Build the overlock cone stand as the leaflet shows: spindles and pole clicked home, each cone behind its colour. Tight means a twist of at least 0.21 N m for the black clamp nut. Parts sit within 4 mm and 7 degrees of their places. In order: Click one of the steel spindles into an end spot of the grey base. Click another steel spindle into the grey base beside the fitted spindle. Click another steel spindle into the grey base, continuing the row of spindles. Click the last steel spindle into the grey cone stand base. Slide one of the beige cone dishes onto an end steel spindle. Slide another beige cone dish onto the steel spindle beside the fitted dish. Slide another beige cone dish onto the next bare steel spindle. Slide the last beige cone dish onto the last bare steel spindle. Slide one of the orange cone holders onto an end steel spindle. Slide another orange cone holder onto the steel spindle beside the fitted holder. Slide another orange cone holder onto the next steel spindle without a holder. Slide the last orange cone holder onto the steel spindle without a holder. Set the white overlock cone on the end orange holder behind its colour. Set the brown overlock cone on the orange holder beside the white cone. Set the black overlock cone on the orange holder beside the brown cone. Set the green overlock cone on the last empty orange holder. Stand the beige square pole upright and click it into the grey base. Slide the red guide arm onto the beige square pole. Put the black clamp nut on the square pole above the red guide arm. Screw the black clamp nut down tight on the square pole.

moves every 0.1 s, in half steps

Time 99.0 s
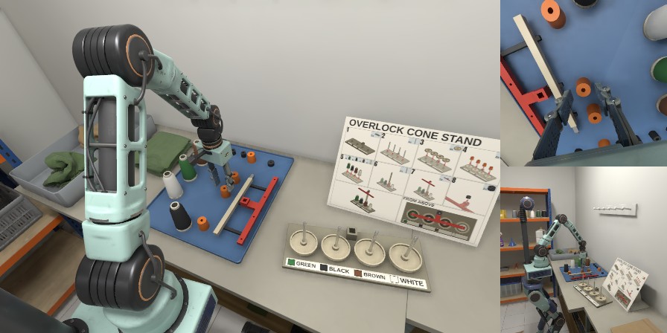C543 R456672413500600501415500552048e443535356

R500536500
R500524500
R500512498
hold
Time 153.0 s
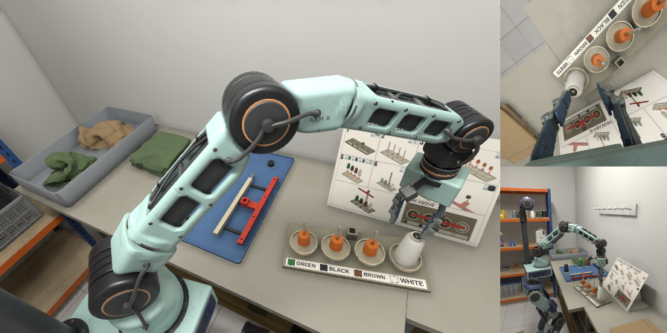C543 R579642346501600501426500567058e498548328

R416478563498494500500
R412484566500494502500
R412490566500494502500
R410492566500492502500
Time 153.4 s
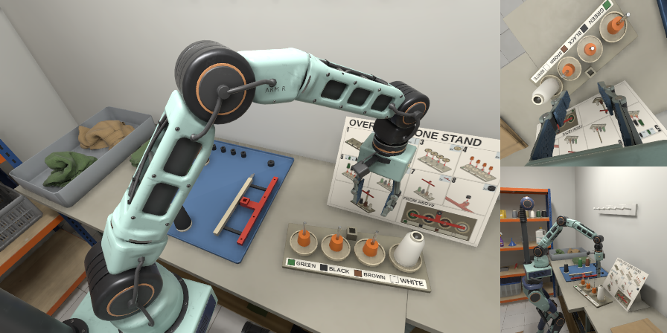C543 R560639361501600501423500564061e484538332

R410494566500492502500
R410496568500492500500
R410498568500492500500
R408498569500492502500
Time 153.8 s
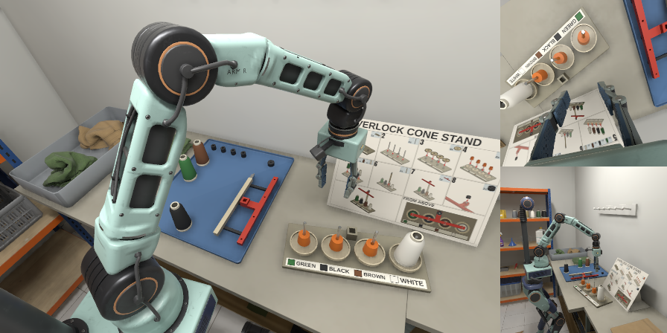C543 R540638376501600501419501559061e472531334

R410498566500492502500
R410498566500492502500
R410500568500492502500
R412500568500492502500
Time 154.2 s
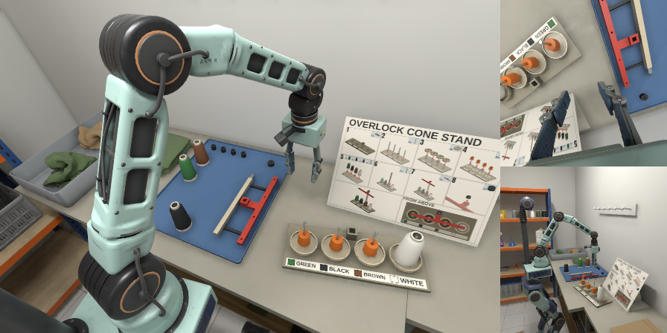C543 R521638391501600501416500554061e463529337

R412502566500492500500
R410502566500492500500
R410502566500492500500
R410504568500492502500
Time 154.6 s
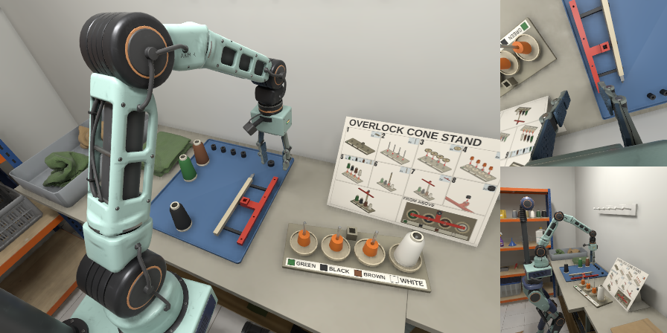C543 R501639405501600500413500548061e456528341

R410504568500492502500
R412504566500494500500
R410504566500492500500
R410506568500492502500
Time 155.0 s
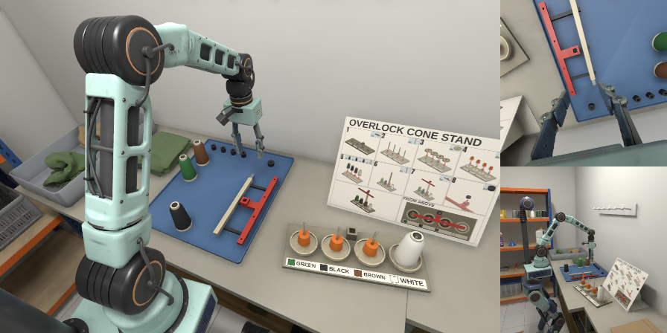C543 R481639420501600500410501543061e451530347

R412506568500492502500
R410506568502492502500
R410508566502492500500
R412508566502492500500
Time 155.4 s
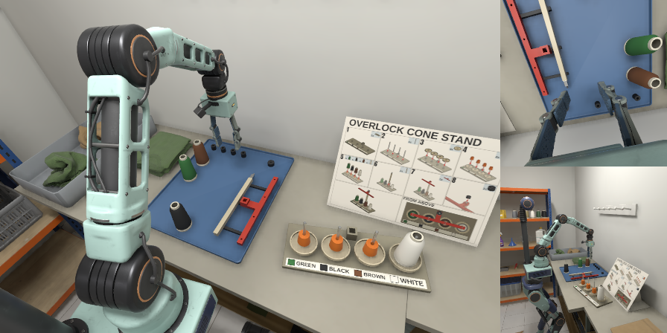C543 R461641435500600500407500538061e445535356

R410510568500492502500
R410510566500494502500
R410512568502494500500
R412512566502492500500
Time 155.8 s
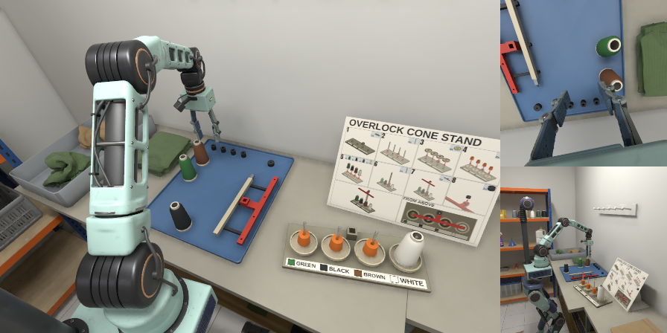C543 R442643450500600500406500533061e438544366

R417516561
R426518555502496502500
R450520537
R475518519
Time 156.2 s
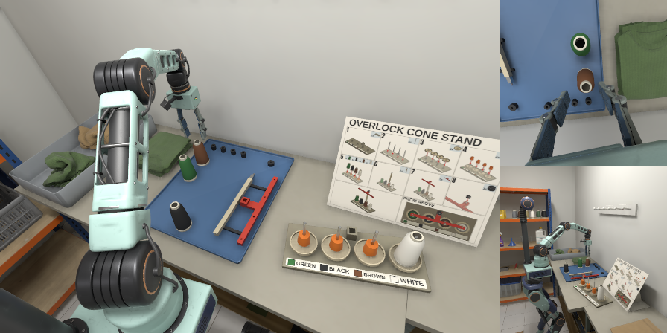C543 R428647460500600500405500530061e432555375

R493512507
hold
R502500500500500500500
hold
hold
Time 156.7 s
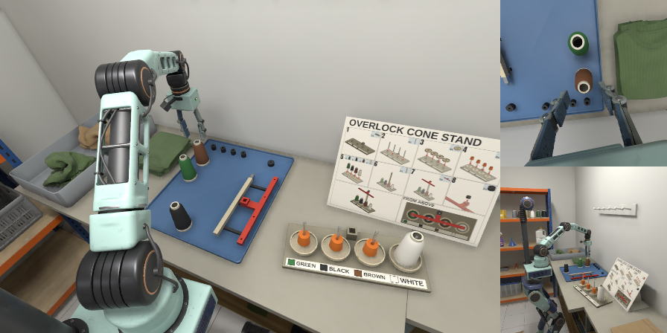C543 R428648461500600501405499531061e431556376

R500510500
R500522500
R500542500
R500552500
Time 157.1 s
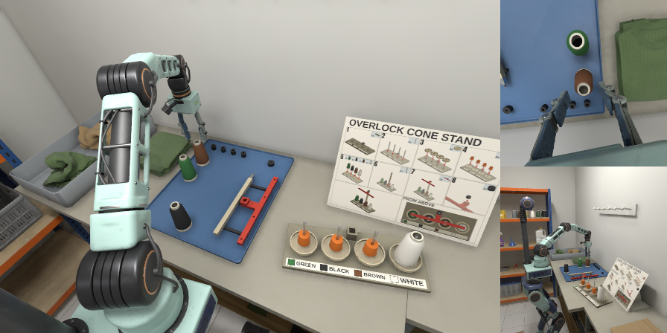C543 R428653461500600501405499531061e431557377

R500546500
R500530498
hold
R500502500
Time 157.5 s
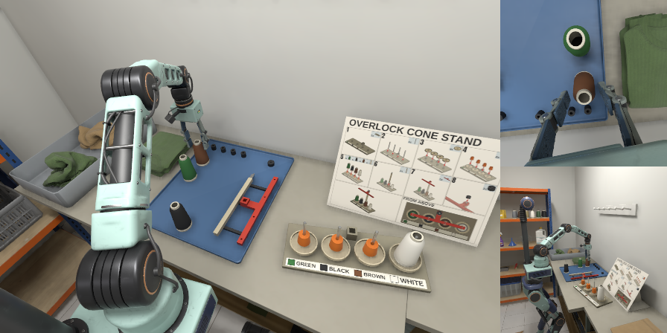C543 R428660461500600500405500531061e431560378

hold
R500500500500500500478
hold
hold
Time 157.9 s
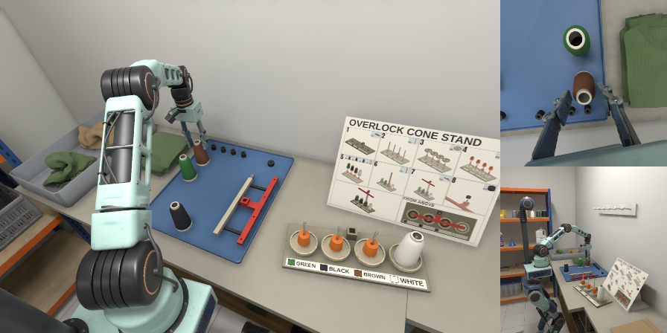C543 R428660461500600500405499531047e431560378

hold
hold
hold
R500500502500500500494
hold
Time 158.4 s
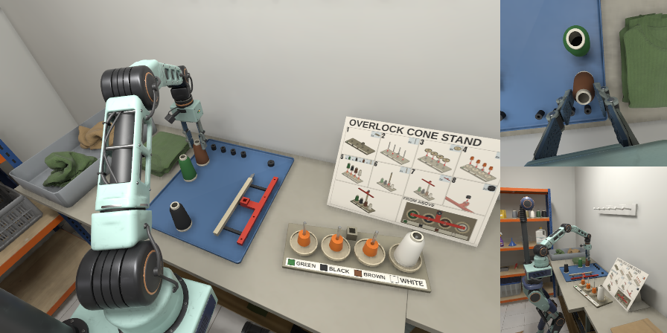C543 R428660461500600500405500531043e431560378

R500500500
hold
hold
hold
hold
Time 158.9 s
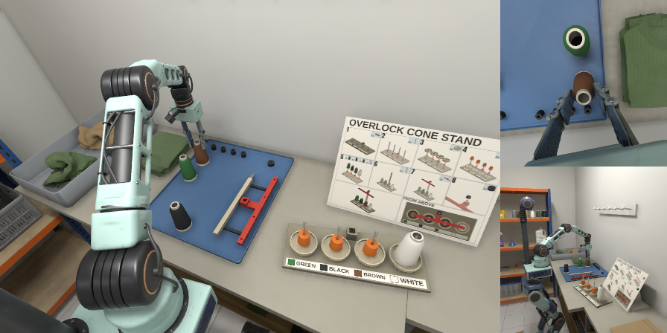C543 R428660461500600501405500531043e431560378

R502488498
R509476492
R530468476500502500500
R553468456
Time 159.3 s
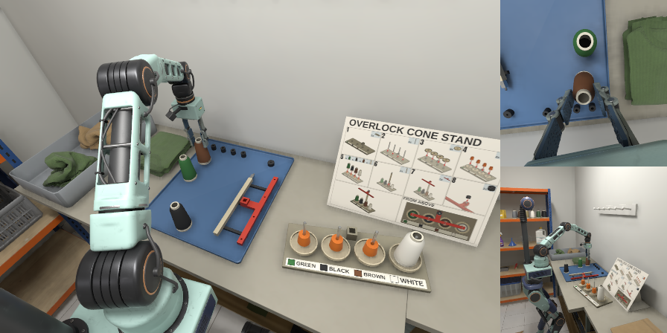C543 R432655457500600501405500531043e433556376

R569468441500504500500
R580468433500506500500
R583470431498508500500
R583472429498508500500
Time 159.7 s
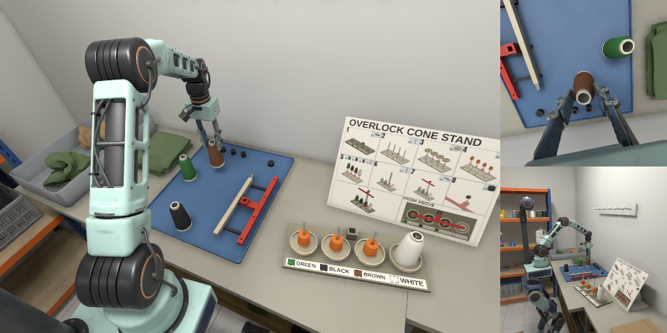C543 R450649443499600501407499536043e440542364

R583474429498508500500
R583474431498508498500
R583476431498508498500
R583476431498510500500
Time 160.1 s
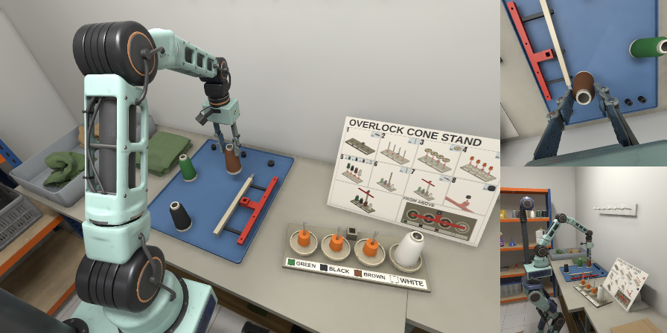C543 R468643427500600501409499541043e446533353

R583476431498510500500
R583478431498508500500
R583478431500508500500
R583478431500508498500
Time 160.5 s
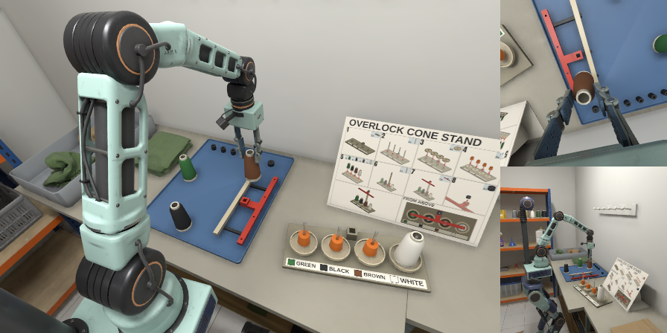C543 R486638412500600502412499548043e451528343

R583478431498508498500
R583480431498508500500
R585480428498508500500
R585480428500508500500
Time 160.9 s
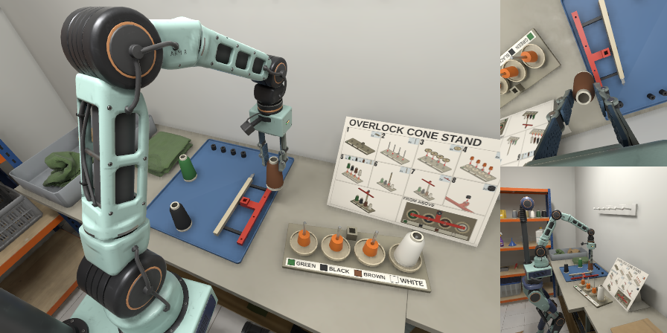C543 R505634396499600501415499553043e455525335

R583480431500508498500
R583482431498510498500
R585480430498510498500
R585482428500508500500
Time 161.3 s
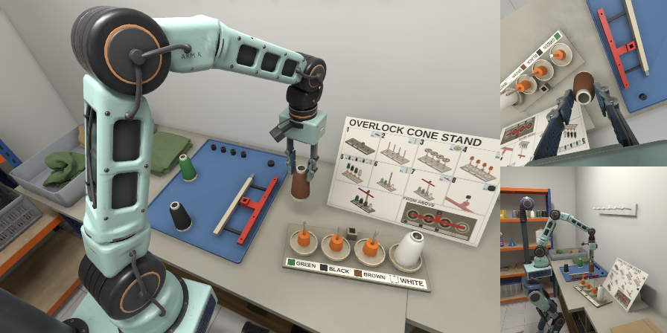C543 R523630380500600501419500559043e459525331

R585482430500508500500
R583484431500508500500
R585484430500508498500
R585484430500508498500
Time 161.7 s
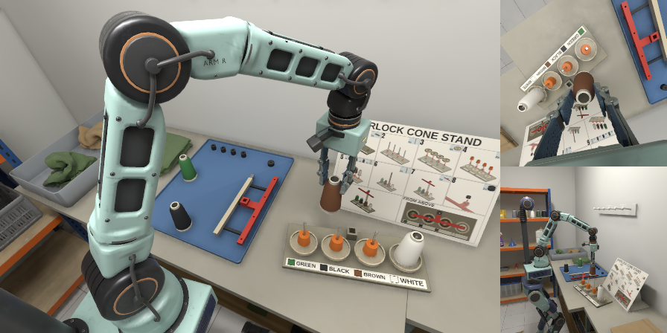C543 R542626365500600501422499563043e466526328

R585486430500510498500
R585490430500508498500
R578494434500506500500
R569498441
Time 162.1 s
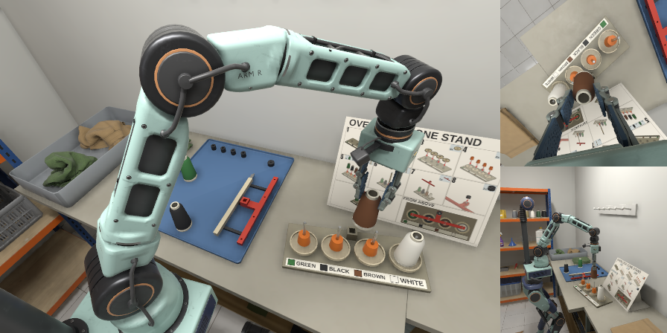C543 R559624349499600501426499567043e477531326

R548506461500502498500
R523512482
R507508495
R502504498
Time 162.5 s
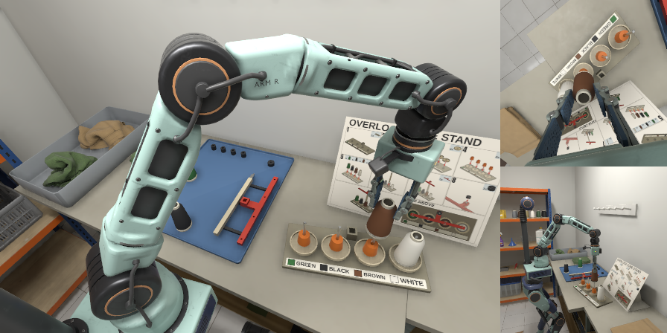C543 R564626345500600501426500568043e481533326

hold
hold
R500508500
R500522500
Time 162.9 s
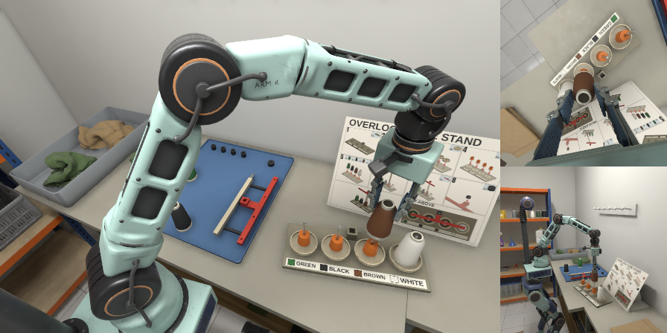C543 R564627345501600501426500568043e482533326

R500546500
R500564500
R498580500
R498586500
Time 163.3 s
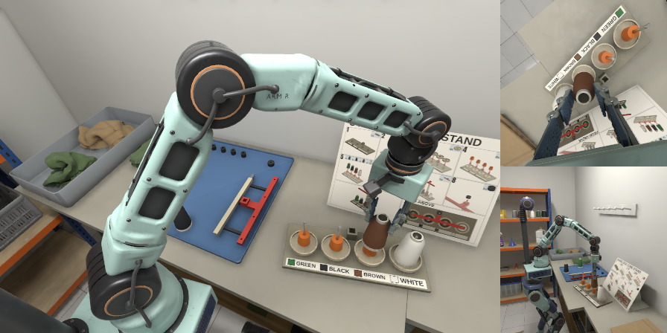C543 R564643345500600501426500568043e485536327

R500576500
R500556500
R500534500
R500520500
